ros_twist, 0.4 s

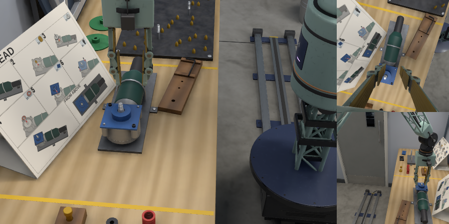R 669 463 173, 2 1 -100, -99 -11 -2, 56. Camera 485 1420 889, 7 -75 -66, -100 -9 0

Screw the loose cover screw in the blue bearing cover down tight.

twist: {linear: {x: -0.163, y: -0.054, z: 0.120}, angular: {x: 0.00, y: 0.01, z: 0.00}}
gripper: {position: 0.070}
